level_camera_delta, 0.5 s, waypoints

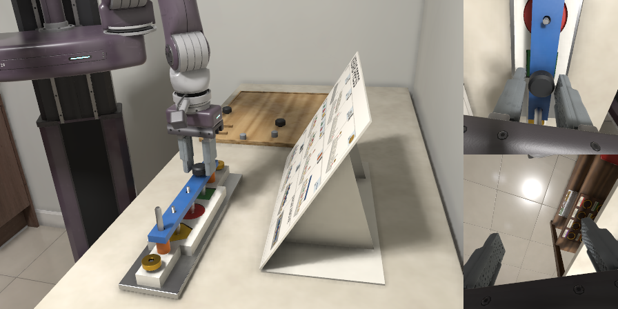R -490 154 744, 0 100 0, 98 0 22, 94. L -84 370 745, 0 100 1, -93 0 37, 37. Base. Camera 465, -2 42 91, 100 6 0

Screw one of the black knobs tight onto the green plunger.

R500500500 L500500500500430500500 B500500500
